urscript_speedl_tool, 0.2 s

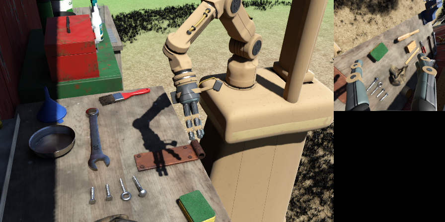R 80 506 633, 24 76 -60, -21 -56 -80, 106, tips 0 -63 122, 10 62 123, -10 62 123. Camera 1612, 0 57 82, 100 0 0

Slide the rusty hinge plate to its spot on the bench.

speedl(in_tool([-0.004, -0.247, 0.079, 0.95, 0.76, -0.25]), a=5)
rq_move(0)
set_thumb([0.000, 0.000, 0.000])
set_index([0.000, 0.000, 0.000])
set_middle([0.000, 0.000, 0.000])
